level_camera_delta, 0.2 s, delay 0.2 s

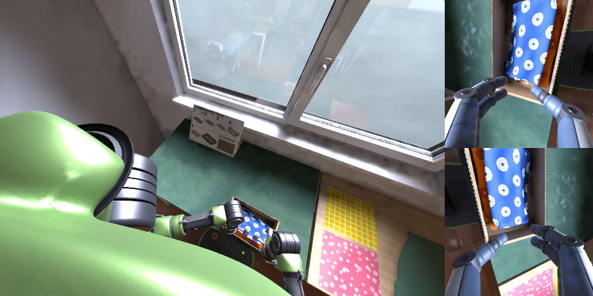R 221 858 45, 13 92 37, 45 -39 80, 37, tips 0 -28 146, 12 27 146, -12 26 147. L 68 857 130, 25 92 31, -45 39 -80, 38, tips 0 28 146, 12 -27 147, -12 -26 147. Base. Camera 1010, 0 83 57, 100 0 0

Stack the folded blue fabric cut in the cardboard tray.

R500491502504500498500t500500500i500500500m500500500 L501491502504500498499t500500500i500500500m500500500 B500500500
